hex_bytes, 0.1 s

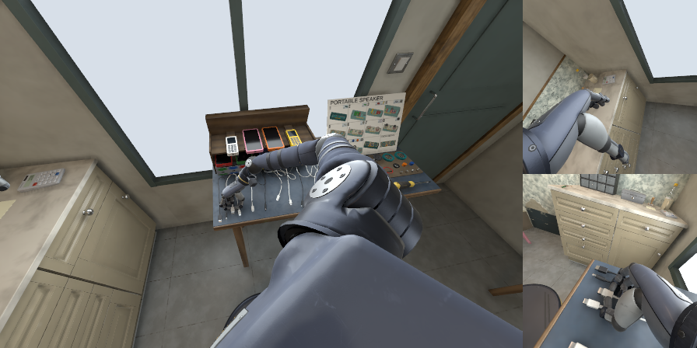R -125 695 386, 3 91 -42, -99 -4 -15, 4, tips 20 33 106, 18 60 108, 6 44 67, -10 41 60, -21 40 55. L -479 236 214, 0 100 0, 79 0 -61, 96, tips 15 12 123, 21 -106 124, 4 -106 125, -13 -107 122, -28 -104 102. Base. Head -53 50. Camera 691, 0 76 65, 100 0 0

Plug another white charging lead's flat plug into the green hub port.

8048017F4800800800FFF80E8337E780E7D97E680180D7EA8008007F38008007F3800800800800800800000800800800800800800800800800800800800800800800800800800800800
